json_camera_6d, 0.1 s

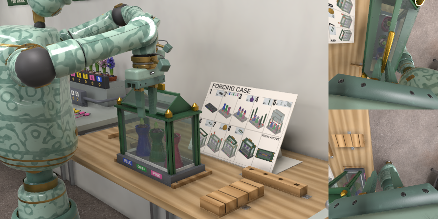R -46 5 1147, 4 97 24, -63 22 -75, 35. L -52 -93 1541, 2 98 22, -77 15 -61, 11. Base. Camera 600, -5 -97 -24
{"right": {"position": [-0.046, 0.005, 1.147], "rotation": [0.777, 0.119, -0.618, -0.627, 0.215, -0.748], "gripper": 0.035}, "left": {"position": [-0.052, -0.093, 1.541], "rotation": [0.633, 0.159, -0.758, -0.774, 0.152, -0.614], "gripper": 0.011}, "base": [0.000, 0.000, 0.000]}

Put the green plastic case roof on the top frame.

{"right": {"position": [-0.046, 0.005, 1.147], "rotation": [0.777, 0.119, -0.618, -0.627, 0.215, -0.748], "gripper": 0.035}, "left": {"position": [-0.053, -0.090, 1.540], "rotation": [0.625, 0.157, -0.764, -0.778, 0.193, -0.597], "gripper": 0.000}, "base": [0.000, 0.000, 0.000]}
